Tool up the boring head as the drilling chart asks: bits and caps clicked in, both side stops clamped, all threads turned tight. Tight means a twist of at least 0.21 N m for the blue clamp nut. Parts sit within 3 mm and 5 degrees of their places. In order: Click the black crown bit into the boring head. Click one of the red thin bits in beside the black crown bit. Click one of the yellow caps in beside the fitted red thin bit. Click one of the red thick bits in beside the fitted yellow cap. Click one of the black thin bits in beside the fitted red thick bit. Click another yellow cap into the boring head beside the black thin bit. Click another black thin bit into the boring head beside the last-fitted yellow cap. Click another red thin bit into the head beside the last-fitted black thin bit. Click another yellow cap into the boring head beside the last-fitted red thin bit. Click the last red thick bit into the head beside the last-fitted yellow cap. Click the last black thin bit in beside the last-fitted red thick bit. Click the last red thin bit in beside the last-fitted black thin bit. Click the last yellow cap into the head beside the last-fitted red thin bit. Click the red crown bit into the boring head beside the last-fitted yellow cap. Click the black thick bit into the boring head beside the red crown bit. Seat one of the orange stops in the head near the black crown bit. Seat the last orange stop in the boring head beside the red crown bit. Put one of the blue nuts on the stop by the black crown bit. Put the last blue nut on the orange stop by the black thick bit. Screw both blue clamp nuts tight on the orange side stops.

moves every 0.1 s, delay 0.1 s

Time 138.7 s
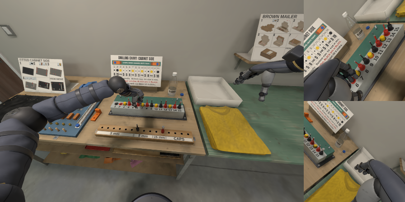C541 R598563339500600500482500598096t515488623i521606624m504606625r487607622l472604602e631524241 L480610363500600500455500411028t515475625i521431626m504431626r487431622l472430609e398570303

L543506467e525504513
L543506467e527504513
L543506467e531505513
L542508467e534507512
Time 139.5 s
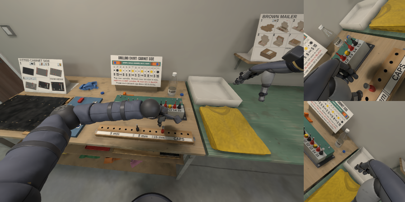C541 R598564339500600500482500598096t515488623i521606624m504606625r487607622l472604602e631524241 L514620338500600500455500411028t515475625i521431626m504431626r487431622l472430609e421578312

L500536500
L499526500e499511496
L500513499
L500504500
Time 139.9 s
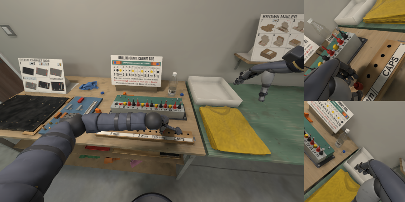C541 R598563339500600500482500598096t515488623i521606624m504606625r487607622l472604602e631524241 L515635336500600500455500411028t515475625i521431626m504431626r487431622l472430609e423586310

hold
L499500500
hold
hold
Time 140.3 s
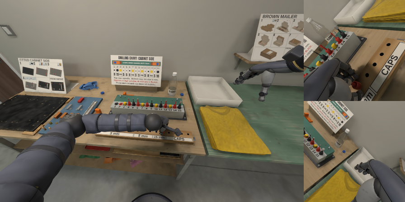C541 R598563339500600500482500598096t515488623i521606624m504606625r487607622l472604602e631524241 L515636336500600500455500411028t515475625i521431626m504431626r487431622l472430609e423586309

Lt500494500i500507500m500506500r500506500l500505500
hold
Lt500494500i500507500m500506500r500506500l500505500
Lt500495500i500507500m500506500r500506500l500505500
Lt500500499i500507500m500506500r500506500l500505500
